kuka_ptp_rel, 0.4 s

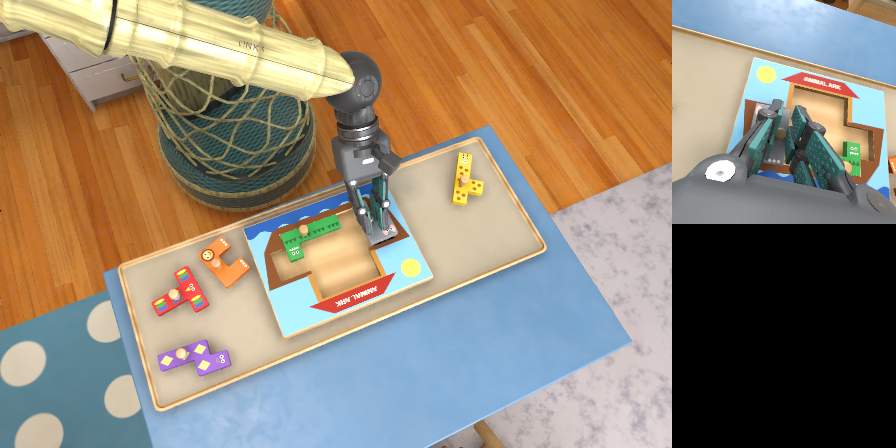R joints 137 31 40 117 -101 -60 104, 770 -187 921, 53 -23 -81, -40 -92 0, 14. Torso joints 483. Camera 960 -483 1694, -26 29 -92, 68 73 4

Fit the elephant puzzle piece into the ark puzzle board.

PTP_REL {A1 -0.17, A2 -0.17, A3 -0.15, A4 0.16, A5 -0.07, A6 -0.35, A7 1.06}
GRIP(0.0)
